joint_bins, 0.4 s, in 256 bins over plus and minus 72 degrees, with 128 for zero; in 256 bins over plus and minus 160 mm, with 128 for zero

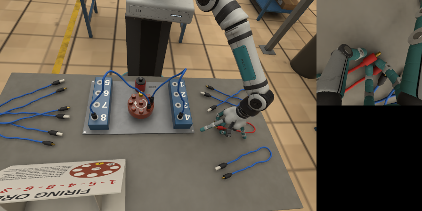R joints -38 76 49 -8 60 -137, 618 393 816, 0 -15 -99, -100 2 0, 26, tips 0 -21 146, 112 -37 130, 12 17 146, -12 16 145, -111 -36 131. Torso joints 755. Base. Camera 988 10 1537, -54 9 -84, -2 99 12

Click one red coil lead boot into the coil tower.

128 128 128 128 128 128 15 128 135 128 128 128 128 125 122 128 132 123 128 128 128 128 128 128 128 128
